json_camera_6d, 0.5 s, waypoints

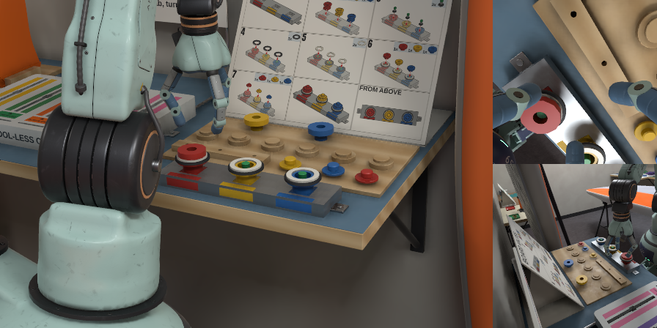R -69 -77 1376, 4 91 40, 100 -2 -5, 67, tips 0 -41 146, 36 20 146, -36 21 146. Camera 1431, -4 -91 -41
{"arm": {"position": [-0.069, -0.077, 1.376], "rotation": [0.036, -0.403, 0.914, 0.999, -0.021, -0.048], "gripper": 0.067, "thumb": [0.000, -0.041, 0.146], "index": [0.036, 0.020, 0.146], "middle": [-0.036, 0.021, 0.146]}}

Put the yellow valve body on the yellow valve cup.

{"arm": {"position": [-0.005, -0.128, 1.489], "rotation": [-0.521, -0.331, 0.787, 0.853, -0.242, 0.462], "gripper": 0.066, "thumb": [0.000, -0.041, 0.146], "index": [0.036, 0.020, 0.146], "middle": [-0.035, 0.022, 0.146]}}
